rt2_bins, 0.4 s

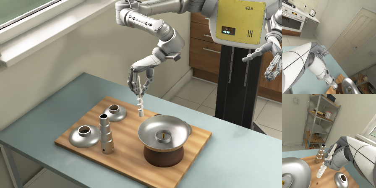R 741 -250 255, 36 -5 -93, 57 -78 26, 7, tips 16 36 134, 25 59 136, 6 59 136, -11 54 131. L 554 153 347, 72 -57 -39, -59 -80 8, 104, tips 9 10 133, 25 -112 135, 7 -113 135, -11 -113 131. Base. Camera 1808 279 1086, -73 -36 -58, -41 91 -4

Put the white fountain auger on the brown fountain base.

0 153 185 156 126 128 128 255 127 128 128 128 128 128 128 128 128 128 128 128 128 129 128 128 128 128 0 128 128 128 128 128 128 128 128 128 128 128 128 128 128 128
